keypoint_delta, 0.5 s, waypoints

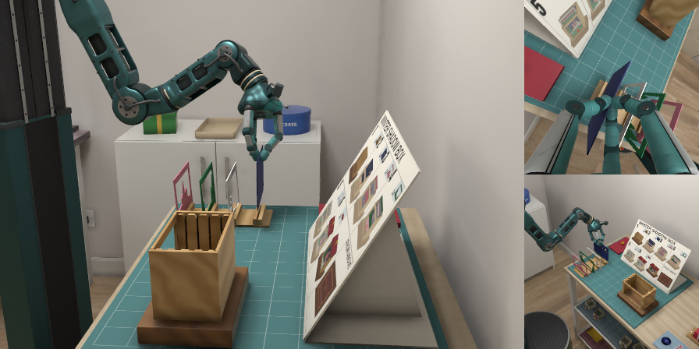R -12 343 1279, -4 87 -50, -100 1 9, 0, tips 0 -9 153, 5 3 150, -5 3 152. Camera 503, 0 29 96, 100 1 0

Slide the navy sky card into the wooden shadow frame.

R499480489549501495448501504t500536471i463478461m538478457
